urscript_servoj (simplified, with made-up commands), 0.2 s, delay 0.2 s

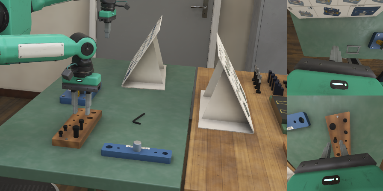R joints 75 87 -77 116 -92 88 -51, 446 -482 90, -1 1 -100, -99 17 1, 29. L joints 99 59 -89 121 98 -95 46, 481 262 182, 0 0 -100, -30 -96 0, 0. Torso joints 620. Base. Camera 589 -1694 582, 4 94 -34, 100 -2 5
right: servoj([1.3052, 1.5126, -1.3494, 2.0324, -1.5980, 1.5379, -0.8823])
right: rq_move(187)
left: servoj([1.7283, 1.0261, -1.5516, 2.1146, 1.7188, -1.6559, 0.7963])
left: rq_move(255)
set_torso([0.620])
set_base([0.000, 0.000, 0.0000])

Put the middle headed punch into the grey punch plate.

right: servoj([1.3045, 1.5128, -1.3496, 2.0394, -1.5999, 1.5364, -0.8747])
set_base([0.000, 0.000, 0.0001])
